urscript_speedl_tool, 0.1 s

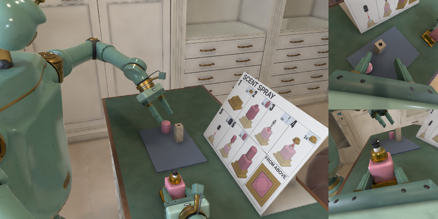R 29 598 584, -28 21 94, 96 0 28, 50. L -1 528 902, 54 76 -36, -54 -1 -84, 60. Base. Camera 639, 0 49 87, 100 1 0

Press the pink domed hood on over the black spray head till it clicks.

speedl(in_tool([0.000, 0.000, 0.000, 0.00, 0.00, 0.00]), a=5) # right
rq_move(164) # right
speedl(in_tool([-0.090, -0.115, -0.023, 0.20, 0.04, -0.21]), a=5) # left
rq_move(115) # left
set_base([0.000, 0.000, 0.00])
